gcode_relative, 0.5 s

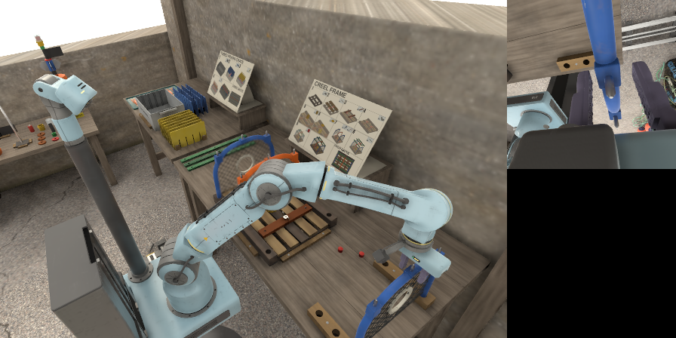R 510 -412 286, 0 1 -100, 0 -100 -1, 38. Base. Camera -10 -622 950, 39 70 -60, 84 -54 -8

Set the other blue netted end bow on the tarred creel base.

G91 G1 X-0.4 Y-5.6 Z-12.3
